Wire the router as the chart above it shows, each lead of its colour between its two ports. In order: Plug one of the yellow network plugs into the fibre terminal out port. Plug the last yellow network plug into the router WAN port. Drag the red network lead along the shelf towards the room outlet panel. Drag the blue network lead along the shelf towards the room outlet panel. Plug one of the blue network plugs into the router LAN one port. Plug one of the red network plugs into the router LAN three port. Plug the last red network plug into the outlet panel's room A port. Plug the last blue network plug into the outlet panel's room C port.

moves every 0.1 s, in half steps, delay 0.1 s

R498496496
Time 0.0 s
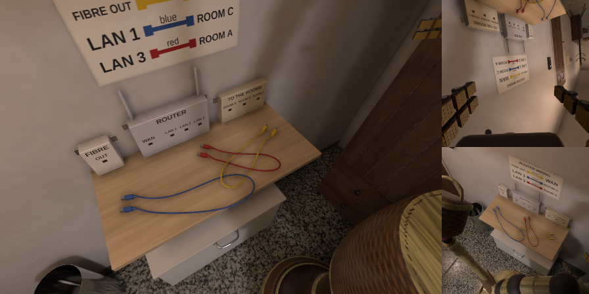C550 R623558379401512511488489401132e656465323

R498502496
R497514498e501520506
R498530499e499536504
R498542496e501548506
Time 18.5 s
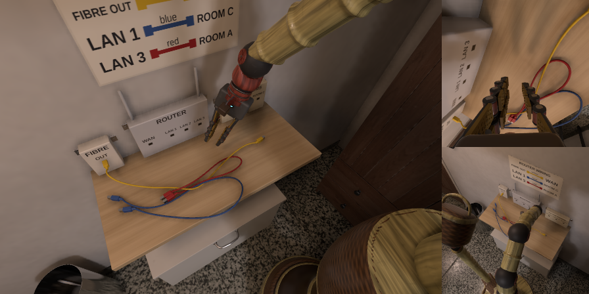C550 R501630372468594495584526452025e576496316

R583504525507520466500
R579506524509522467500
R574510523510522468500
R568510521512522469500
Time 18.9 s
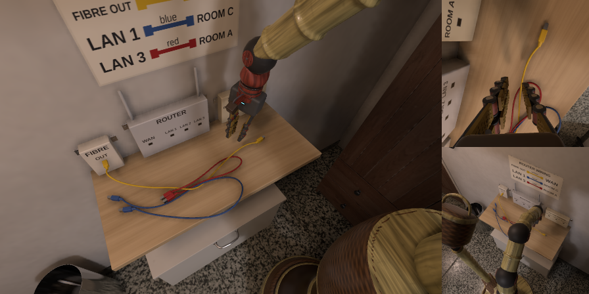C550 R518632377490599504579511440025e577494315

R563512518514522470500
R554514514515522472500
R544516511515522472500
R532516510516522474500
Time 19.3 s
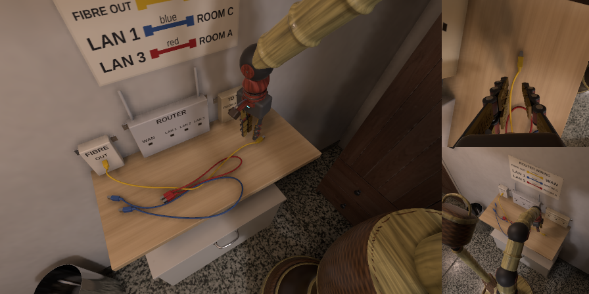C550 R529636381511598513569502428025e574496316

R521514508515518479500
R514510505512512486500
R506502502507506493500
R504498498
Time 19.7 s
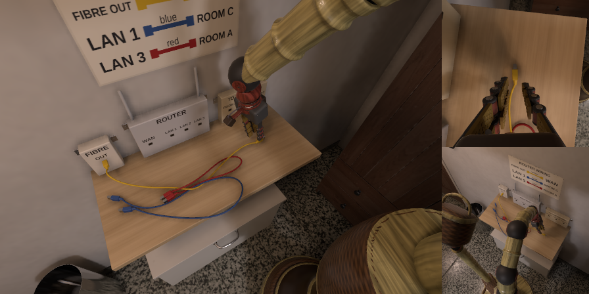C550 R532638382523595519562500422025e570499316

hold
hold
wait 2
R502498497
hold
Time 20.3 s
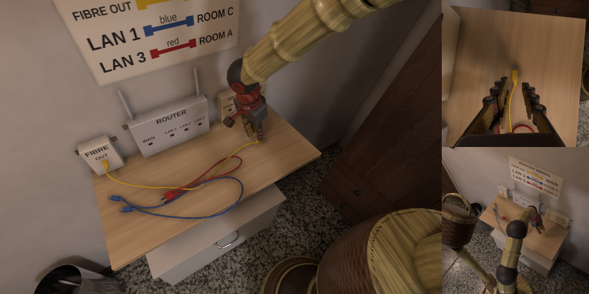C550 R532638382524595519562500422025e569500316

R504498498
hold
hold
R505512503
R508530506497502500500
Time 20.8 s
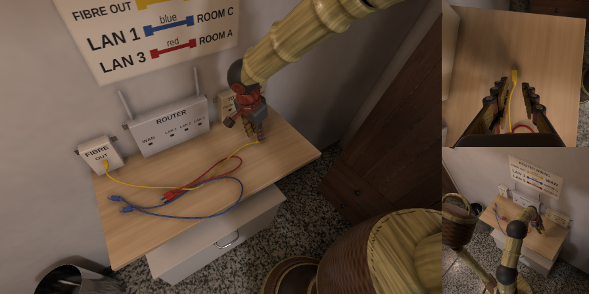C550 R532640382524595519562500422025e569500317

R511540508
R510536510500502500475
R511528505
R509516501502500501500
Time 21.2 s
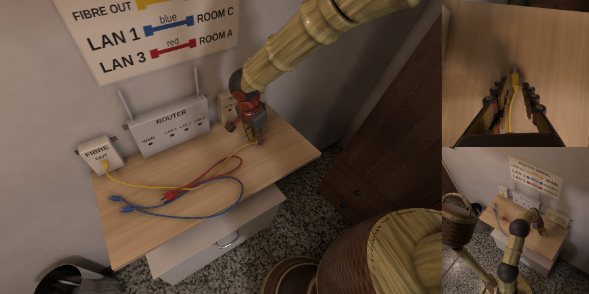C550 R534648384525595518561499421025e567505321

R506506499
hold
hold
hold
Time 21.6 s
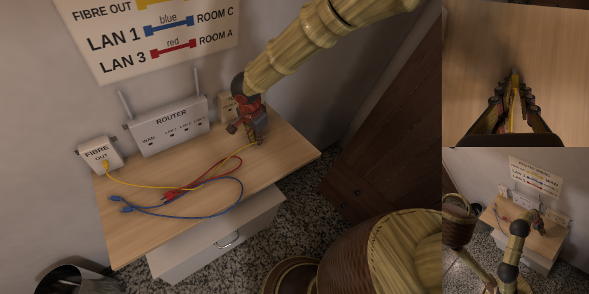C550 R534649385524595518561500421013e567506321

R500492497497494508500
R498484496494488515500
R494476491491486523500
R486470488488484528500
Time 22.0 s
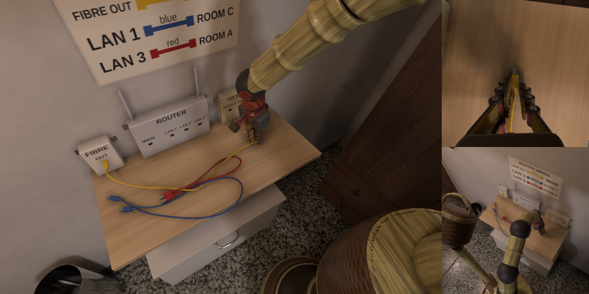C550 R533647384513598516566503425012e571502320

R478470487488482531500
R469470485488482531500
R459472481490484532500
R450474477490484535500
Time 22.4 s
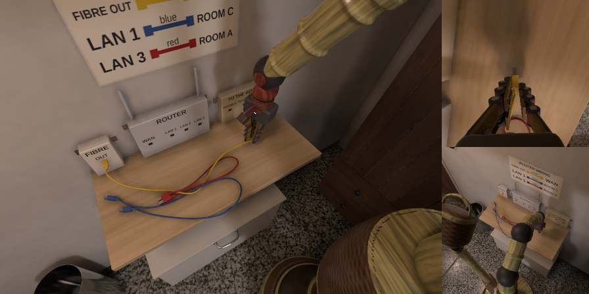C550 R527642381490599508574513433012e578496319

R444478475492486536500
R438478473493486537500
R432478471496486537500
R429480472496486537500
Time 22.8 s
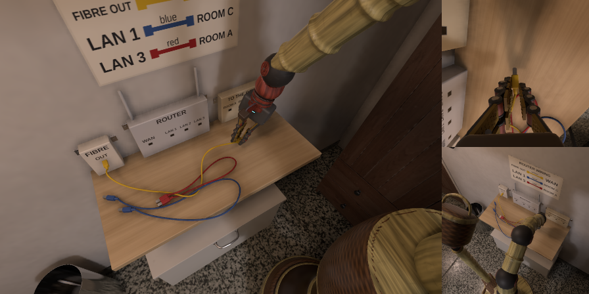C550 R513638375465594502575529440012e581497317

R425482471498488538500
R423484470501488537500
R423486470502488538500
R423488470505488538500
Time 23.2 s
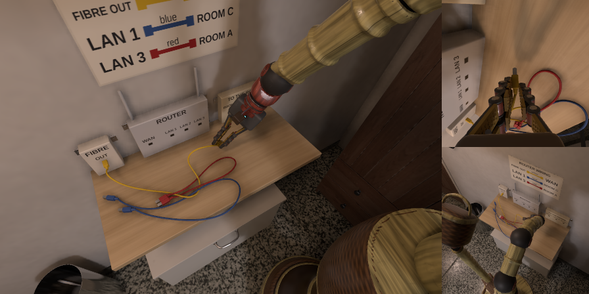C550 R497636370443582498570548447012e581503315

R424490468507490539500
R426490470509490539500
R428492474511488537500
R431494476512488535500
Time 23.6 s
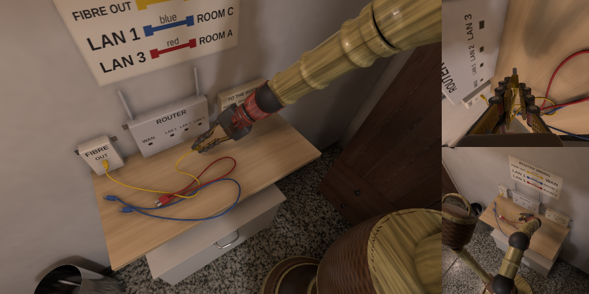C550 R480635364424565497559568456012e580513313

R436496479513488536500
R439498479513488536500
R445500481515488535500
R448502483516488533500
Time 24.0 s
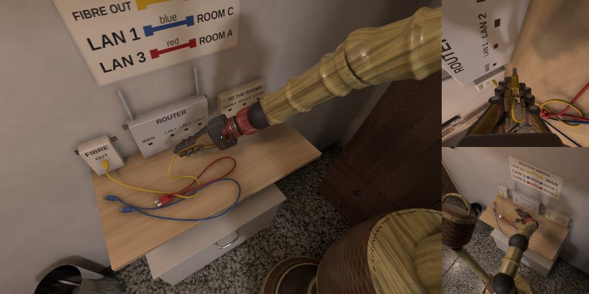C550 R467635361411545495544584468012e576526313

R453502486517488534500
R458504490517488534500
R465506495516486533500e464570533
R468506497517486532500
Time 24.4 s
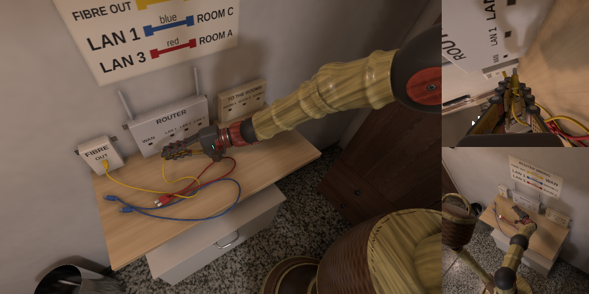C550 R457637359403524491526595483012e571540318

R474508502520486531500
R482508502518486530500
R489506502516488526500
R493504500513490519500
